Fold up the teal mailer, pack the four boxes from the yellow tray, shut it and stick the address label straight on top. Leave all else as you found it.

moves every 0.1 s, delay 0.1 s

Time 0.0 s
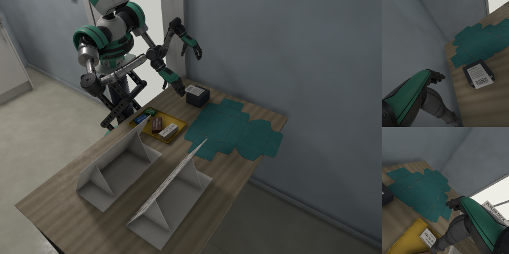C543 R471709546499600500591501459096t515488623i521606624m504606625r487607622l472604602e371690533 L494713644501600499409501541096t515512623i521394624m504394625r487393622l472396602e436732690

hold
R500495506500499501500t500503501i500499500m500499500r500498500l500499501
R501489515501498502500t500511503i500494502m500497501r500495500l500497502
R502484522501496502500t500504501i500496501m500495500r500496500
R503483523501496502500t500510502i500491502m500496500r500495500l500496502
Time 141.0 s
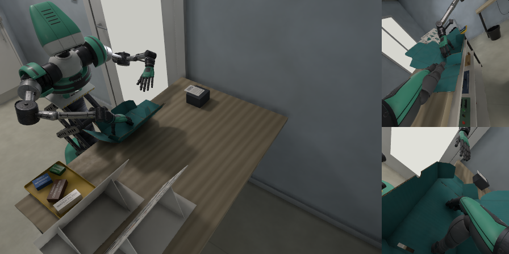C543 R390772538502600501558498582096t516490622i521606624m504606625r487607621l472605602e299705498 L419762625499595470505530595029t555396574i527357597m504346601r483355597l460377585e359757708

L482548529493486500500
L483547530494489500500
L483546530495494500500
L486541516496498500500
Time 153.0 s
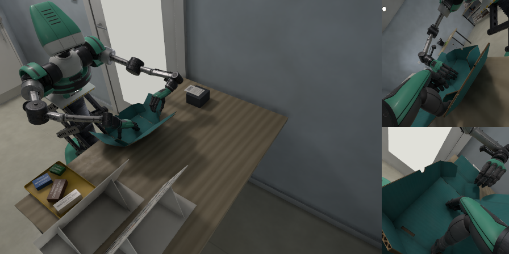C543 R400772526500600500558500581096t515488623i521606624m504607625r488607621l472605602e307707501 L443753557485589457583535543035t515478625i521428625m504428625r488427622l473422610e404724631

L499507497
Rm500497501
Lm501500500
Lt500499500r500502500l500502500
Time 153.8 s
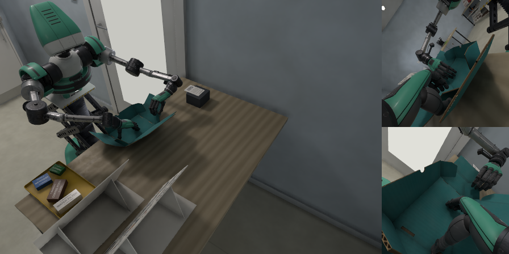C543 R401771526500600500558500581096t515488623i521606624m504606625r488607621l472605602e307707501 L443756556486589457583535543014t516463621i521436624m504432624r488432622l472430609e404724630

Lt500503502i500500501m500500501
Lt500497500i500504500m500503500r500502500l500502500
Lt502480493i500512497m500507498r500502500
Lt499504502i500501501m500503501r500503500l500504500
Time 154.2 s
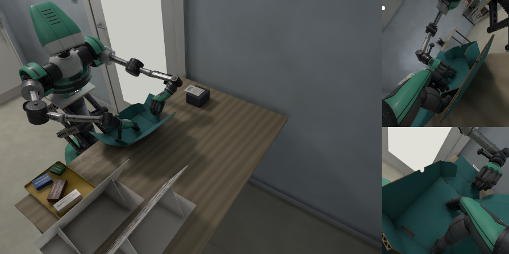C543 R401771526500600500558500581096t515488623i521606624m504606625r488607621l472605602e307707501 L443756556486589457583535543002t517456620i521441624m504437624r488434622l472432609e404724630

Lt499509503i500497501m500499501r500506500l500506500
Lt500501500i500502499m500499500
Lt500505501i500499500m500502500r500501500l501501500
Lt499502501i500501501m500504500r500501500l501501500
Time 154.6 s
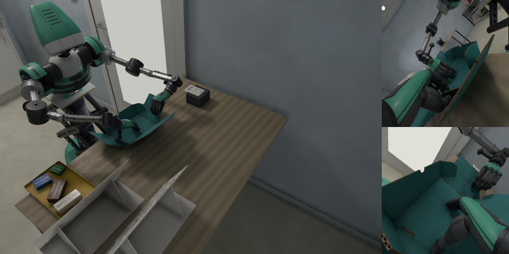C543 R401771526500600500558500581096t515488623i521606624m504606625r488607621l472605602e307707501 L443756556486589457583535543009t516462622i521441624m504436625r488439622l472437609e404724630

Lt499504502
Lt500496500i500501500m500501500l500501500
Lt500501500i500501500m500501500
Rm499497500 Lt500499500m500500501r500503500l500503500
Lt501491497i500506498m500503499
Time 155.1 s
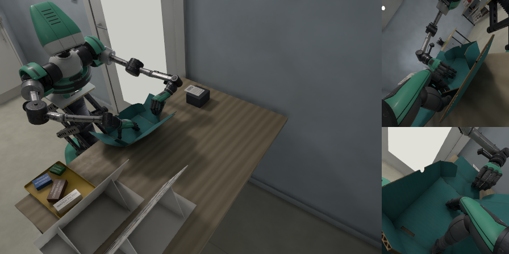C543 R401771526500600500558500581096t515488623i521606624m504606625r488607621l472605602e307707501 L443756556486589457583535543010t515465624i521440625m504439625r488440622l473438609e404724630

Lt500498500i500503500m500503500
Lt501494498i500504499m500503499
Lt501485494i499508497m500504498r500504500l500503500
Rm500498501 Lt503477490i499513495m500506497r500505500
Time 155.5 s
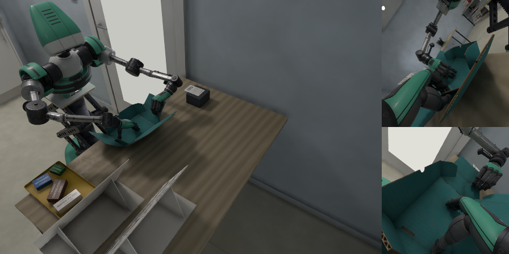C543 R400772526500600500558500581096t515488623i521606624m504606625r488607621l472605602e307707501 L443756556486589457583535543000t516459622i521444624m504443624r488443622l473441609e404724630

R500495500500502500500 Lt503475487i499515493m500507497r500504500l500504500
R500483500500508500500e493486497 Lt503475487i499516493r501506497
R500475500500511500500m500500501 L500500500t503475487i499517492m501507497r501507497
R499481500m500502500 Li500518492m501507497l500501500
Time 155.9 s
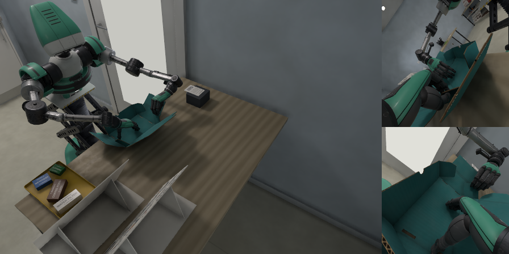C543 R401768526500600500563500577096t515488623i521606624m504604626r488607621l472605602e305703500 L443756556485589457583535543000t516457622i520444624m504444624r488445622l472445609e404724630

Lr500504498
R500500500 Lr500502499
Lt499473485m500504498
hold
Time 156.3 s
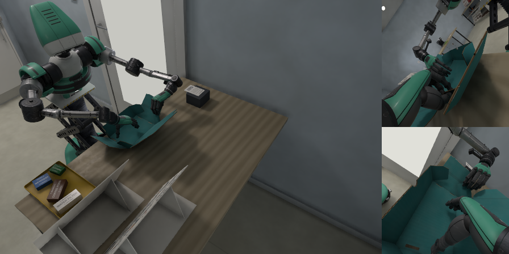C543 R400765526500600500566500575096t515488623i521606624m504606626r488607621l472605602e305702500 L443756556486589456583535543000t520458623i529446624m504446623r488447621l472446609e404724630

R500494500500503500500
R500481500500509500500
R499472502499514500500
R496475506499517501500 Lt498473486i491517492m500505498
